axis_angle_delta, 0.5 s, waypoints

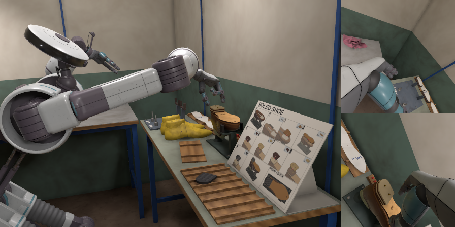R 833 158 231, 15 -49 -86, 96 27 1, 44, tips 22 14 153, 21 103 155, 8 55 92. L 358 664 395, 77 -29 -58, -12 -94 31, 119, tips 21 14 152, 30 -130 154, 6 -130 154. Base. Camera 383 -1265 531, 15 96 -23, 98 -17 -6

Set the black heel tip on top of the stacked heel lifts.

right position: -5.1 -12.3 -2.0; rotation: -0.08 -0.05 1.00 34.1; gripper: 4.5; thumb: 0.0 -0.1 0.0; index: 0.0 0.1 0.0; middle: 0.0 0.0 0.0
left position: 0.0 0.0 0.0; rotation: 0.69 0.65 0.32 0.1
base: 0.0 0.0 0.0
